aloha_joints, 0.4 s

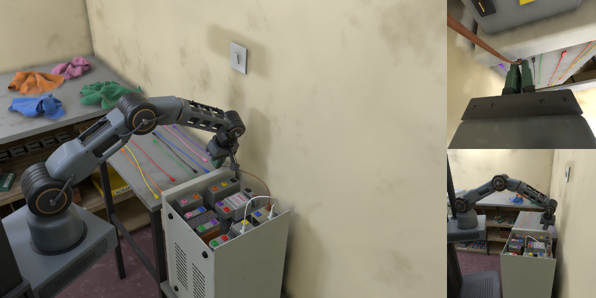R joints 23 54 64 21 69 79, 605 -167 84, 3 35 -94, -93 35 10, 6. Torso joints 533. Camera -425 -899 968, 69 47 -55, 57 -82 1
[0.409, 0.948, 1.125, 0.368, 1.209, 1.380, 0.06, 0.533]

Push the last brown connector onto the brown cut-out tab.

[0.453, 0.895, 1.053, 0.102, 1.269, 1.448, 0.00, 0.533]
